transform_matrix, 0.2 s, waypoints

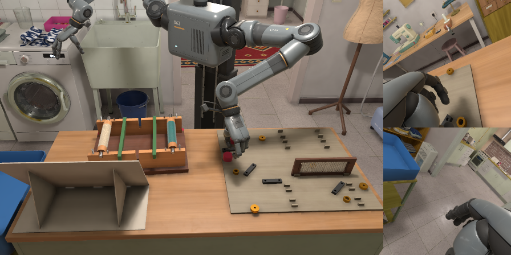R 424 -510 224, 0 0 -100, 91 -42 0, 96, tips 17 -13 122, 29 106 123, 6 107 125, -18 107 121. L 434 437 101, 0 -1 -100, -44 -90 1, 16, tips 17 -24 107, 26 -69 109, 6 -44 75, -13 -40 67. Base. Camera 1203 823 839, -64 -48 -60, -61 80 1
right matrix: 0.424 0.906 0.002 0.424 0.906 -0.424 -0.005 -0.510 -0.003 0.004 -1.000 0.224; gripper: 0.096; thumb: 0.017 -0.013 0.122; index: 0.029 0.106 0.123; middle: 0.006 0.107 0.125; ring: -0.018 0.107 0.121
left matrix: 0.897 -0.443 0.001 0.434 -0.443 -0.897 -0.009 0.437 0.005 0.008 -1.000 0.101; gripper: 0.016; thumb: 0.017 -0.024 0.107; index: 0.026 -0.069 0.109; middle: 0.006 -0.044 0.075; ring: -0.013 -0.040 0.067
base: 0.000 0.000 0.000

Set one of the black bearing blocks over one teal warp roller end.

left matrix: 0.974 -0.228 -0.002 0.410 -0.228 -0.974 0.000 0.460 -0.002 0.001 -1.000 0.086; thumb: 0.017 -0.023 0.107; middle: 0.006 -0.044 0.074; ring: -0.013 -0.040 0.066
